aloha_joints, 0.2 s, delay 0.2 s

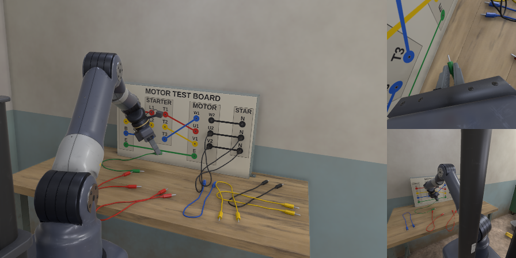R joints -16 48 63 -32 63 82, 655 59 88, 27 -42 -87, -80 -60 4, 12. Torso joints 392. Base. Camera -459 -458 503, 92 30 -25, 32 -94 5
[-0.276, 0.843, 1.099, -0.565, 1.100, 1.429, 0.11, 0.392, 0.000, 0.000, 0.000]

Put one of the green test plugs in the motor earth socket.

[-0.165, 0.750, 1.218, -0.532, 0.892, 1.058, 0.00, 0.392, 0.000, 0.000, 0.000]
